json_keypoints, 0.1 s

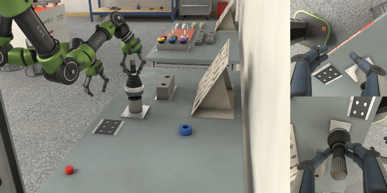R 510 101 212, 0 0 -100, -97 24 0, 30, tips 0 -24 146, 12 23 147, -12 23 147. L 343 192 101, 0 0 -100, 95 31 0, 50, tips 0 35 146, 12 -33 147, -12 -33 147. Base. Camera 224 -1252 706, 22 88 -41, 96 -26 -5
{"right": {"points": [509.3, 100.8, 331.8, 533.7, 95.1, 211.8, 485.4, 106.8, 211.7], "thumb": [0.0, -23.6, 146.2], "index": [11.5, 23.2, 147.3], "middle": [-11.5, 23.0, 147.1]}, "left": {"points": [343.5, 191.9, 221.1, 376.8, 202.9, 101.1, 309.8, 181.4, 101.1], "thumb": [0.0, 34.6, 145.5], "index": [11.5, -33.1, 146.7], "middle": [-11.5, -32.7, 146.8]}, "base": [0.0, 0.0, 0.000]}

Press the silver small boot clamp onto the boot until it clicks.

{"right": {"points": [510.3, 100.7, 332.9, 527.4, 96.8, 212.9, 493.8, 104.9, 212.9], "thumb": [0.0, -18.6, 144.3], "index": [11.5, 18.4, 145.4], "middle": [-11.5, 19.3, 146.0]}, "left": {"points": [343.7, 191.8, 221.0, 377.0, 202.9, 100.9, 310.1, 181.4, 101.0], "thumb": [0.0, 34.3, 145.5], "index": [11.5, -33.2, 146.6], "middle": [-11.5, -32.8, 146.7]}, "base": [-0.1, 0.0, 0.000]}
